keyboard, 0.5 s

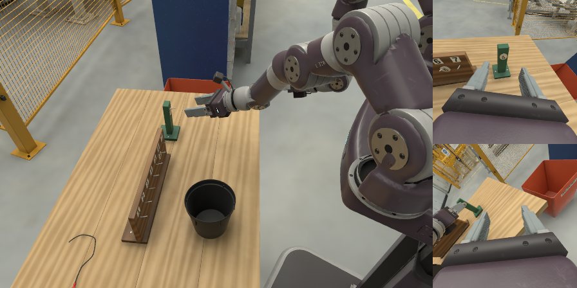R 197 632 901, -81 41 42, 57 40 71, 69. L -68 633 788, -85 42 31, 38 9 92, 65. Camera 782, 0 71 70, 100 0 0

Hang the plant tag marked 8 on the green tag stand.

L> d20 r12 s10 e2 l1 z5
